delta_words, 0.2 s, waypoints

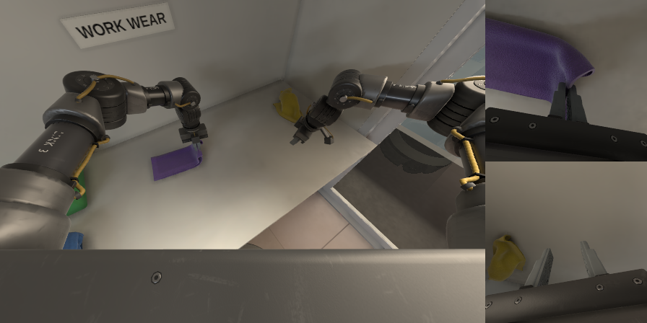R 231 521 475, -12 94 32, -59 20 -79, 46. L -217 606 490, -6 100 -3, 92 7 38, 5. Base. Head 0 56. Camera 666, 0 83 56, 100 0 0

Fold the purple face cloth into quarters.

R right 0 L left 8 up 12 near 2 tipright 2 close 5 B500500500
